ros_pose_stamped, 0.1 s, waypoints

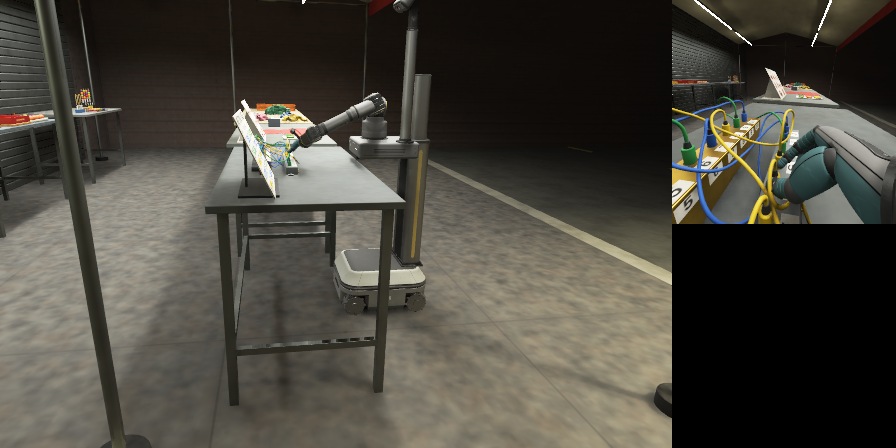R 517 145 885, 66 -27 -70, -23 -96 16, 8, tips 13 25 104, 13 54 105, 6 36 61. Base. Camera 610 2263 1203, -15 -94 -31, -99 15 2
pose: {position: {x: 0.5175, y: 0.1447, z: 0.8852}, orientation: {x: 0.919, y: -0.078, z: 0.368, w: 0.117}}
gripper: {position: 0.0080}
thumb: {thumb_x: 0.0127, thumb_y: 0.0248, thumb_z: 0.1044}
index: {index_x: 0.0127, index_y: 0.0544, index_z: 0.1051}
middle: {middle_x: 0.0056, middle_y: 0.0364, middle_z: 0.0614}
base: {forward: 0.0000, left: 0.0000, turn_left: 0.000}

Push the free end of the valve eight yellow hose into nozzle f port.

pose: {position: {x: 0.5088, y: 0.1485, z: 0.8947}, orientation: {x: 0.920, y: -0.079, z: 0.368, w: 0.114}}
gripper: {position: 0.0119}
thumb: {thumb_x: 0.0110, thumb_y: 0.0206, thumb_z: 0.1043}
index: {index_x: 0.0124, index_y: 0.0551, index_z: 0.1052}
middle: {middle_x: 0.0056, middle_y: 0.0364, middle_z: 0.0626}
base: {forward: 0.0000, left: -0.0010, turn_left: 0.000}
